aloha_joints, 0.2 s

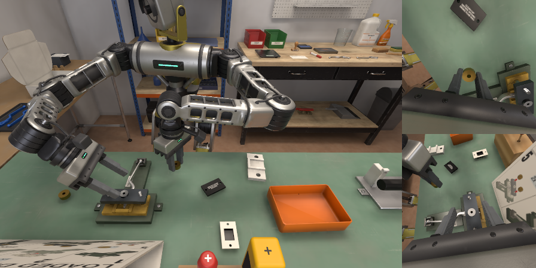R joints 77 23 -70 68 -69 78 -62, 525 -12 974, -14 66 -74, 98 20 0, 60. L joints 80 34 -80 112 -96 98 144, 389 98 928, 0 1 -100, 92 -39 0, 29. Torso joints 390. Base. Camera 811 259 1384, -78 -15 -60, -19 98 0
[1.398, 0.586, -1.395, 1.951, -1.678, 1.702, 2.518, 0.26, 1.350, 0.407, -1.223, 1.180, -1.211, 1.357, -1.080, 0.54, 0.390, 0.000, 0.000, 0.000]

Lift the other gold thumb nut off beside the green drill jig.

[1.334, 0.602, -1.443, 1.958, -1.756, 1.637, 2.490, 0.00, 1.341, 0.402, -1.223, 1.178, -1.213, 1.343, -1.076, 0.54, 0.390, 0.000, 0.000, 0.000]
